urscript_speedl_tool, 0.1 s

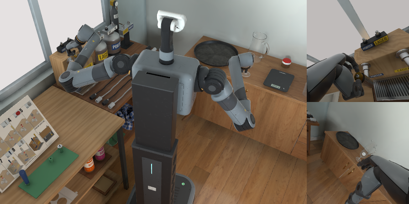R 509 1184 1491, 0 100 0, 32 0 95, 96, tips 17 -13 122, 29 106 123, 6 107 125, -18 107 121. L -487 1114 1605, 0 100 0, 98 0 -20, 10, tips 17 -27 107, 25 -63 109, 6 -44 72, -13 -41 63. Base. Camera 1395, 0 68 73, 100 1 0

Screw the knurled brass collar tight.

speedl(in_tool([0.000, 0.000, 0.000, 0.00, 0.00, 0.00]), a=5) # right
rq_move(0) # right
set_thumb([0.000, 0.000, 0.000]) # right
set_index([0.000, 0.000, 0.000]) # right
set_middle([0.000, 0.000, 0.000]) # right
set_ring([0.000, 0.000, 0.000]) # right
speedl(in_tool([0.005, -0.003, 0.013, -0.06, -0.07, 1.83]), a=5) # left
rq_move(237) # left
set_thumb([0.000, 0.000, 0.000]) # left
set_index([-0.010, 0.008, 0.002]) # left
set_middle([0.000, 0.000, 0.000]) # left
set_ring([0.000, 0.000, 0.000]) # left
set_base([0.000, 0.000, 0.00])
